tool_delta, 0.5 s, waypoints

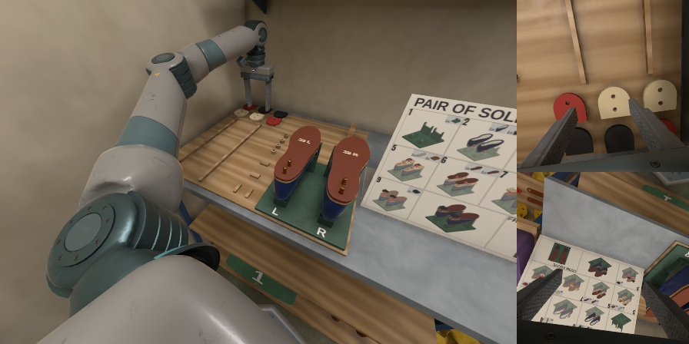R 405 154 31, 14 84 53, -97 0 26, 128. L 0 324 776, 4 100 6, -87 1 49, 83. Base. Camera 413, 0 69 72, 100 0 0

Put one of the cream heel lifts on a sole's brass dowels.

R500500500 L487522528499499500500 B500500500
